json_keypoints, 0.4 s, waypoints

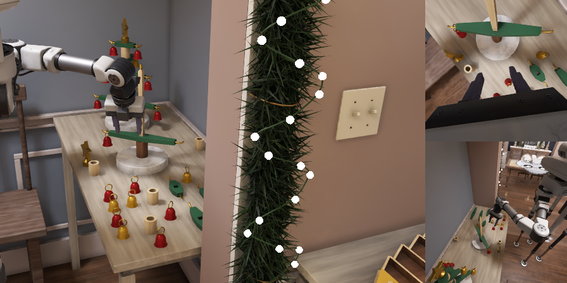R 660 8 181, 30 23 -93, 63 -78 0, 56. Base. Camera -274 -1118 800, 70 59 -41, 66 -75 4
{"arm": {"points": [624.9, -20.4, 292.7, 636.6, 37.2, 181.3, 684.1, -22.1, 181.6]}, "base": [0.0, 0.0, 0.000]}

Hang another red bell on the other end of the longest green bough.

{"arm": {"points": [609.8, -97.0, 181.6, 591.5, -41.9, 69.8, 662.0, -70.5, 70.1]}, "base": [0.2, 0.0, 0.000]}
